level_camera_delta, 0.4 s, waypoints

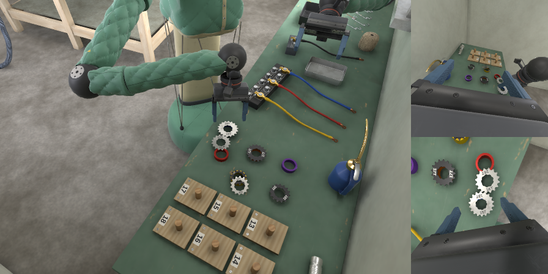R 85 702 633, 1 95 -31, -100 0 -5, 91. L 330 470 690, -39 27 -88, -91 6 42, 110. Camera 781, 0 79 61, 100 0 0

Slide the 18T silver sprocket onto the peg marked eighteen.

R499553499500498499497 L500500500500500500500
